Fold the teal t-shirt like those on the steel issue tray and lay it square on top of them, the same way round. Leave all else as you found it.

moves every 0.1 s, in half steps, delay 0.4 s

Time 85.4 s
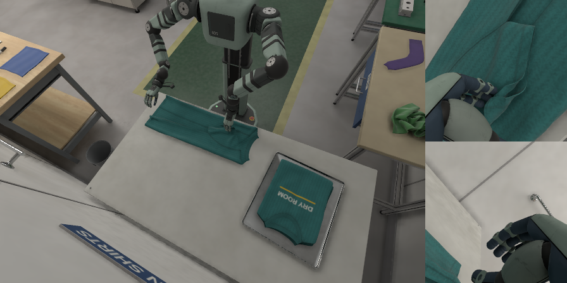C563 R392740437474581447464441428029t513519604i518560605m503560605r490560602e400682540 L511751407519591537540458582081t513509604i518413605m503413605r489413603e558646402

L501500503
hold
L506500508
L509498516
L515498524
L517498531
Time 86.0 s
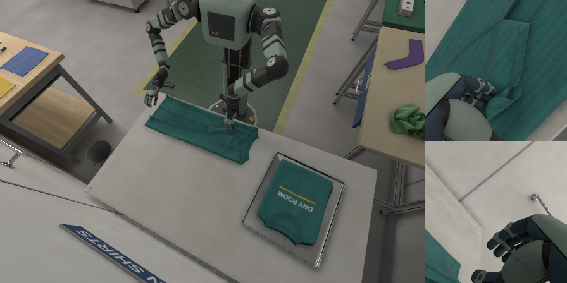C563 R392740437474581447464441428029t513519604i518560605m503560605r490560602e400682540 L511751408519591538540458581081t513509604i518413605m503413605r489413603e558646402

L518500534
L518500534
L515500529
L510498519
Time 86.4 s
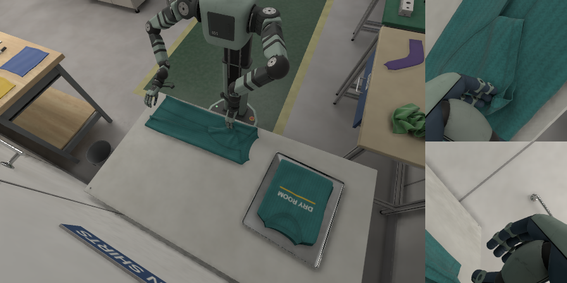C563 R392740437474581447464441428029t513519604i518560605m503560605r490560602e400682540 L514751413519591537540458582081t513509604i518413605m503413605r489413603e559646402

L507498511
hold
hold
hold
